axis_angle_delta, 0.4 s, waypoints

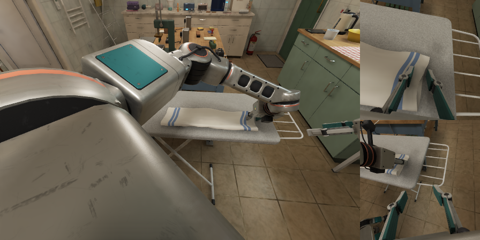R 740 25 1009, 22 61 -77, 94 -34 0, 72. L 738 262 902, 41 39 -82, 67 -74 -2, 36. Camera 92 62 1430, 46 55 -69, 77 -64 0

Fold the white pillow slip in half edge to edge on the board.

right position: 0.0 0.1 0.0; rotation: 0.05 -0.60 0.80 0.4
left position: -1.0 1.0 -0.6; rotation: 0.93 0.36 0.03 0.4; gripper: 1.7
